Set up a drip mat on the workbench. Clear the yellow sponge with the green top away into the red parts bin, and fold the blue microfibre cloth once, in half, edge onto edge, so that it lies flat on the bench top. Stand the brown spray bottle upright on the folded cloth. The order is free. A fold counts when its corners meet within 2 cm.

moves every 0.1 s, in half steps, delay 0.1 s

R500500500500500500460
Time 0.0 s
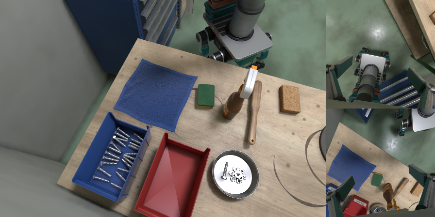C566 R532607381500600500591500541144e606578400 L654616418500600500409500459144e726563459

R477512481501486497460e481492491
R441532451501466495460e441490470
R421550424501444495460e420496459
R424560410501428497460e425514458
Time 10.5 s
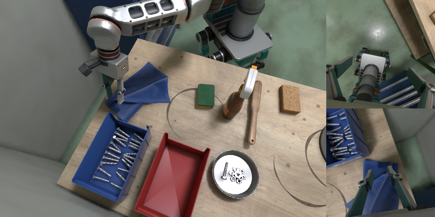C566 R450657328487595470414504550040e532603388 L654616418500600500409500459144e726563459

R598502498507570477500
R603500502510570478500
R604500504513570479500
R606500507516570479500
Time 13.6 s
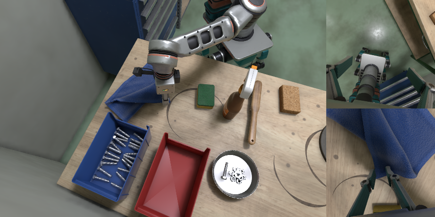C566 R495673335500600500490500600027e562616385 L654616418500600500409500459144e726563459

R501506497499500498490
R501504497499500498490
R501506497499500498490
hold
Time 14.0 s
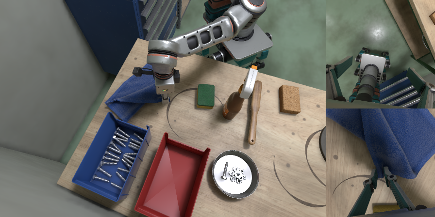C566 R495674335500600500490500600013e562616385 L654616418500600500409500459144e726563459

R500504500500500500495
R500504500500500500495
hold
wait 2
R500504500500500500490
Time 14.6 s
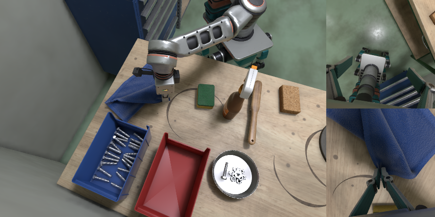C566 R495674335500600500490500600005e562616385 L654616418500600500409500459144e726563459

hold
hold
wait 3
R495476512500492500500
R489450525500484500500
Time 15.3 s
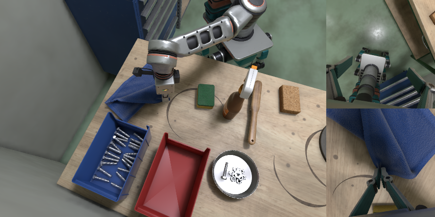C566 R495674335500600500490500600004e562616385 L654616418500600500409500459144e726563459

R483428538500478500500
R481420543503476501500
R480424549503472501500
R477430553503470501500
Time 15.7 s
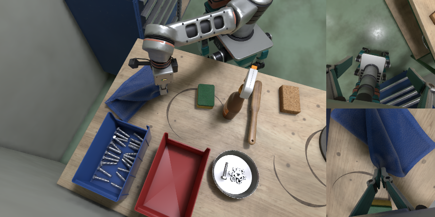C566 R492664340500600499480501598004e564609384 L654616418500600500409500459144e726563459

R474438559502464499500
R472446567502462499500
R468470572500458500500
R466496576501456502500
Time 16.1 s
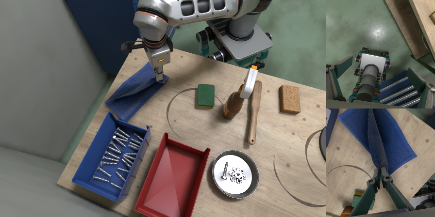C566 R488653349500600500461500592004e565597384 L654616418500600500409500459144e726563459

R467524575501458502500
R470538568503460501500
R474550559502466499500
R478554550502472499500
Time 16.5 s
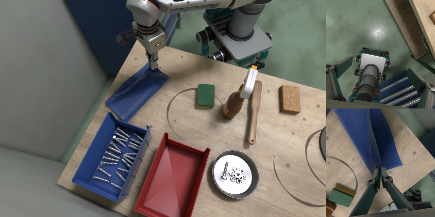C566 R483655362500600500440500580004e565593384 L654616418500600500409500459144e726563459

R482556541500476500500
R485556534501480502500
R486556531501482502500
R487554529500484500500
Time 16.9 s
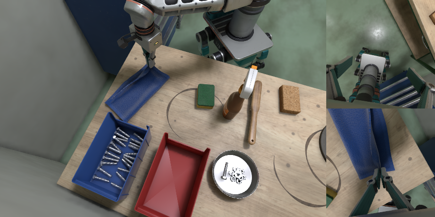C566 R480664369500600500429500570004e563595384 L654616418500600500409500459144e726563459

R489538520500488500500
hold
hold
R501500502
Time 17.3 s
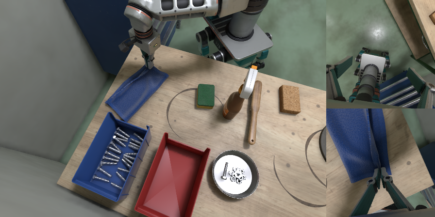C566 R478671373500600500424500565004e561598384 L654616418500600500409500459144e726563459

hold
hold
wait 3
R502500499500500500536
hold
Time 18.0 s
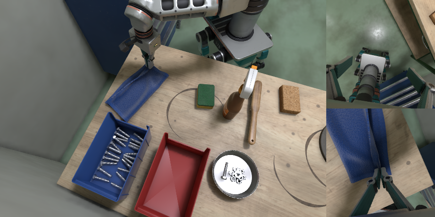C566 R478671373500600500424500564004e561598384 L654616418500600500409500459144e726563459

hold
hold
hold
hold
hold
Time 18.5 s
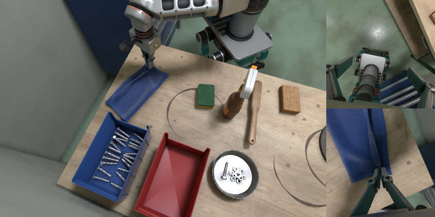C566 R478671373500600500424500565004e562598384 L654616418500600500409500459144e726563459

hold
hold
hold
R497500502
